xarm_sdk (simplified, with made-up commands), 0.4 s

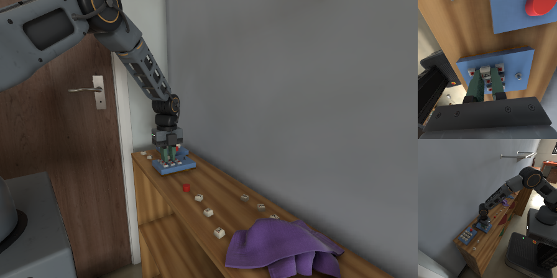R 522 240 45, 1 1 -100, 99 -14 1, 17. Base. Camera 164 -386 318, 64 72 -28, 75 -66 2
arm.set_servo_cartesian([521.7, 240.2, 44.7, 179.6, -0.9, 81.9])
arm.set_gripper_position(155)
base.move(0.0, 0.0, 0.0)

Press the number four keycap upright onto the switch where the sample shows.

arm.set_servo_cartesian([521.3, 239.5, 43.6, 179.8, -0.3, 81.9])
arm.set_gripper_position(290)
base.move(0.1, 0.0, 0.0)
